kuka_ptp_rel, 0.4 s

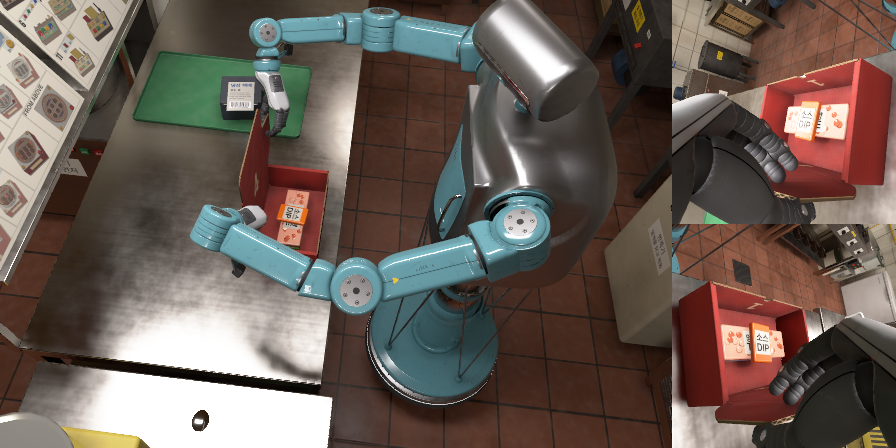R joints 79 28 -65 54 107 -88 -110, 573 -178 1049, 30 16 -94, -58 81 -5, 28, tips 15 26 124, 21 67 125, 4 70 126. L joints 74 20 -48 50 92 -95 -110, 576 151 1049, 29 -18 -94, 61 79 4, 27, tips 15 -26 125, 21 -68 125, 4 -68 125. Torso joints 383. Base. Camera 363 790 2115, 1 -54 -84, -100 -9 4

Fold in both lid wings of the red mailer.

R: PTP_REL {A1 -3.44, A2 5.88, A3 1.73, A4 11.14, A5 0.22, A6 5.38, A7 6.38}
R: GRIP(27.2)
R: SET_thumb({thumb_x -0.1, thumb_y -2.9, thumb_z 0.0})
R: SET_index({index_x 0.0, index_y -6.2, index_z 0.1})
L: PTP_REL {A1 -5.17, A2 5.22, A3 2.34, A4 12.13, A5 0.73, A6 3.74, A7 7.09}
L: GRIP(25.0)
L: SET_thumb({thumb_x -0.1, thumb_y 1.5, thumb_z 0.0})
L: SET_index({index_x 0.0, index_y 5.0, index_z 0.0})
L: SET_middle({middle_x -1.0, middle_y -2.6, middle_z 0.0})
